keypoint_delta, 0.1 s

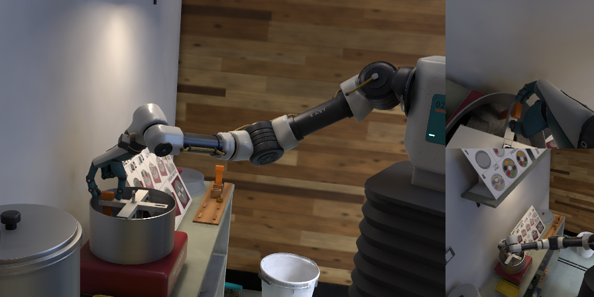R -256 461 1156, 1 100 1, -97 1 26, 45, tips 15 16 124, 24 77 125, 7 76 125, -10 43 60, -22 40 54. Base. Camera 692, 2 27 96, 100 -8 0

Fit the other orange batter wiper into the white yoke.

R500500500496500501504500499t500501500i499500500m500501500r500497504l501499503 B500500500
